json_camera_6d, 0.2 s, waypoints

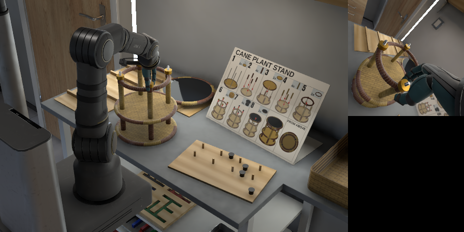R -84 -107 1591, -1 85 52, 14 -51 85, 35, tips 13 15 105, 18 63 105, 4 63 105. Base. Camera 1005, 1 -84 -53
{"arm": {"position": [-0.084, -0.107, 1.591], "rotation": [-0.989, -0.083, 0.119, 0.145, -0.513, 0.846], "gripper": 0.035, "thumb": [0.013, 0.015, 0.105], "index": [0.018, 0.063, 0.105], "middle": [0.004, 0.063, 0.105]}, "base": [0.000, 0.000, 0.000]}

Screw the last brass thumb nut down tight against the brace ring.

{"arm": {"position": [-0.085, -0.110, 1.593], "rotation": [-0.929, 0.192, -0.317, -0.370, -0.499, 0.783], "gripper": 0.035, "thumb": [0.013, 0.015, 0.105], "index": [0.018, 0.063, 0.105], "middle": [0.004, 0.063, 0.105]}, "base": [0.000, 0.000, 0.000]}
